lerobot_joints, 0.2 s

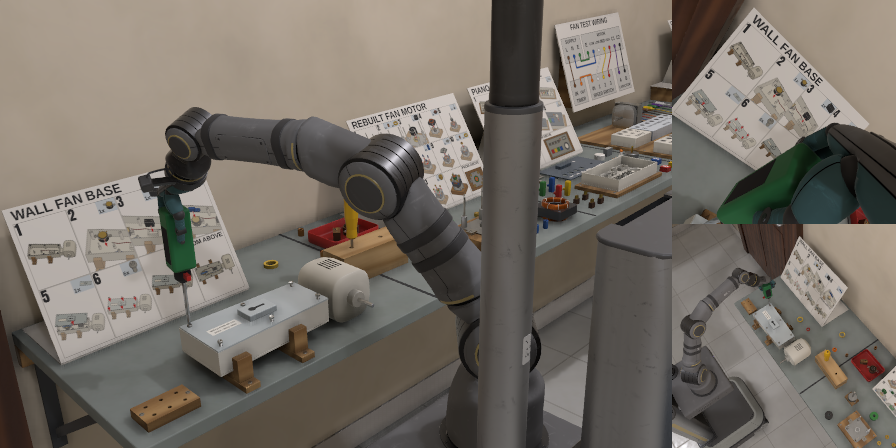R joints -41 28 -30 67 -5 55 33, 592 159 257, 2 1 -100, 97 -23 2, 36, tips 12 14 104, 17 62 105, 3 63 105. Torso joints 459. Base. Camera -447 729 703, 69 -62 -36, -68 -73 -5
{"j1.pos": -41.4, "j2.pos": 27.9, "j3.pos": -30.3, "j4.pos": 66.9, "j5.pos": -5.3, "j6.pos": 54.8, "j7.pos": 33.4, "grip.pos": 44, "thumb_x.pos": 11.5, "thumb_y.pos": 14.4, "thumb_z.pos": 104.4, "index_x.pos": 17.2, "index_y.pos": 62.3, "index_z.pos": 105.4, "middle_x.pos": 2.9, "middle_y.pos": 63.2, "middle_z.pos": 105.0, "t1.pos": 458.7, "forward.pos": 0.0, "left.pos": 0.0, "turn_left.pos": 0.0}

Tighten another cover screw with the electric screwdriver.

{"j1.pos": -41.4, "j2.pos": 28.2, "j3.pos": -30.2, "j4.pos": 67.3, "j5.pos": -5.3, "j6.pos": 54.5, "j7.pos": 33.6, "grip.pos": 26, "thumb_x.pos": 15.5, "thumb_y.pos": 47.5, "thumb_z.pos": 93.3, "index_x.pos": 16.5, "index_y.pos": 40.7, "index_z.pos": 98.8, "middle_x.pos": 2.9, "middle_y.pos": 51.4, "middle_z.pos": 101.8, "t1.pos": 458.4, "forward.pos": -0.1, "left.pos": 0.2, "turn_left.pos": 0.0}
